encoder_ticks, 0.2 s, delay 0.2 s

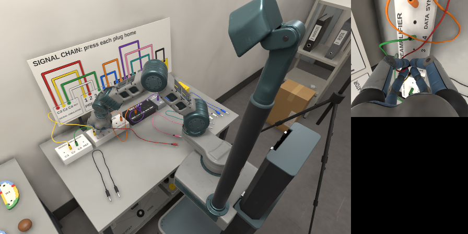R joints 3 -48 35 99 19 27 -102, 642 256 92, 41 -1 -91, -64 71 -29, 11, tips 0 -14 157, 15 0 157, 0 15 157, -16 0 157. Torso joints 594. Base. Camera -173 575 965, 48 -54 -70, -71 -70 6
2088,1504,2444,3174,2266,2359,889,11,0,-14,157,15,0,157,0,15,157,-16,0,157,594,0,0,2048

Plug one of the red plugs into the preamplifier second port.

2089,1506,2447,3172,2260,2360,888,3,0,-14,158,9,0,157,0,8,157,-14,0,158,594,0,0,2048
